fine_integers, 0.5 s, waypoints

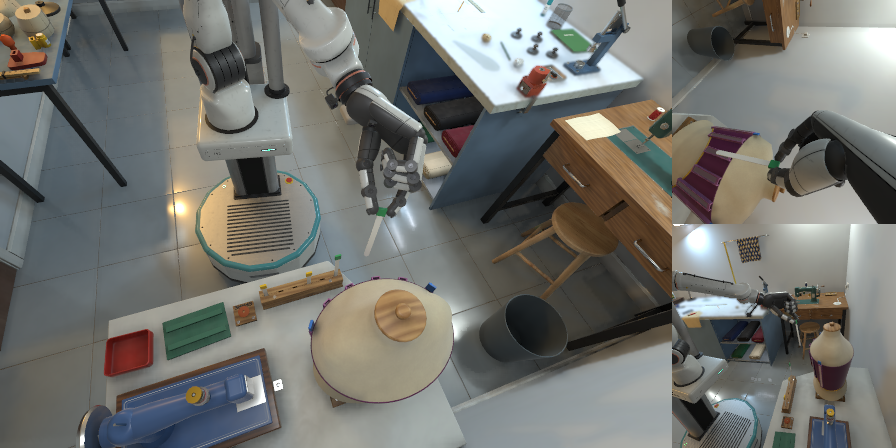R 645 313 432, 81 -25 -53, 27 96 -5, 1, tips 30 52 178, 31 86 178, 9 62 106, -14 57 94, -30 54 89. Camera 949 143 881, -52 15 -84, 17 98 7
64542,31262,43215,2608,21256,-2094,103,2988,5153,17790,3116,8590,17817,860,6183,10591,-1391,5665,9447,-3017,5396,8907

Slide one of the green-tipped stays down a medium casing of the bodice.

68154,35051,45249,3712,21375,-2173,0,3055,5614,17671,3059,8129,17654,856,6156,10604,-1380,5665,9476,-2979,5396,8921
